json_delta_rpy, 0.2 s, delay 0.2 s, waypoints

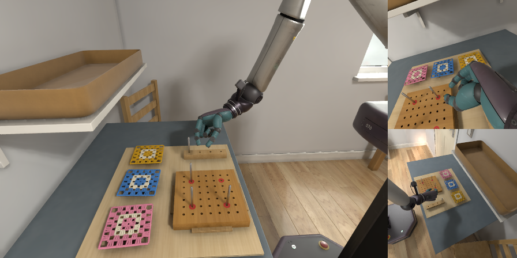R 543 -154 927, 31 72 -62, 92 -39 0, 7, tips 16 31 124, 16 63 126, 6 44 74, -10 40 66, -21 39 60. Base. Camera 591 362 1263, -3 -87 -49, -100 4 -1

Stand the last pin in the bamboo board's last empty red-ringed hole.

{"arm": {"position": {"x": 25.6, "y": -101.2, "z": -10.0}, "rotation": {"roll": 0.1, "pitch": -0.3, "yaw": -10.2}, "thumb": {"thumb_x": 0.0, "thumb_y": 0.1, "thumb_z": 0.0}, "index": {"index_x": -0.4, "index_y": 0.7, "index_z": 0.0}, "middle": {"middle_x": -0.3, "middle_y": 0.0, "middle_z": -0.2}, "ring": {"ring_x": 0.0, "ring_y": 0.1, "ring_z": 0.0}, "little": {"little_x": 0.2, "little_y": -0.1, "little_z": 0.0}}, "base": {"forward": 0.0, "left": -0.2, "turn_left": 0.0}}
